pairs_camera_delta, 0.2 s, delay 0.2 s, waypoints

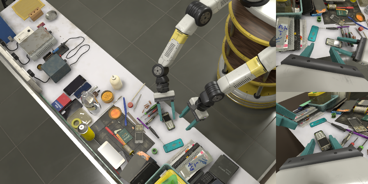R 161 140 1693, 15 99 8, -99 15 9, 58. L 242 153 1590, -40 59 70, -38 -80 46, 64. Camera 1606, -15 -43 -89

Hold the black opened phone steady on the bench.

R: position x=+6 y=-9 z=+4 rotation rx=-0.1 ry=+0.1 rz=+0.2 grip=-12 | L: position x=+1 y=+0 z=+0
